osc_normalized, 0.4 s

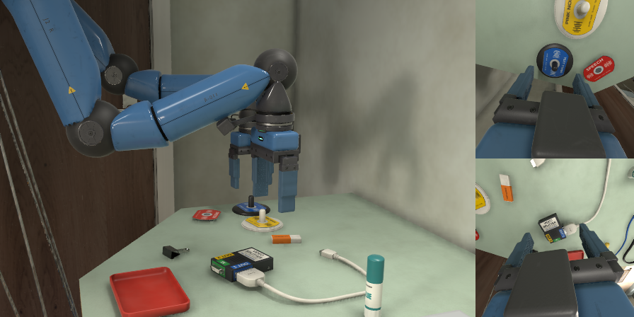R 480 -348 139, 0 0 -100, 0 -100 0, 94. L 591 -8 76, 0 0 -100, -100 -4 0, 80. Camera 69 -1167 405, 38 90 -21, 92 -39 0

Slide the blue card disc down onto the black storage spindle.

[0.000, 0.000, 0.000, 0.000, 0.000, 0.000, -1.00, 0.003, -0.001, 0.178, 0.000, 0.000, 0.000, -0.70]
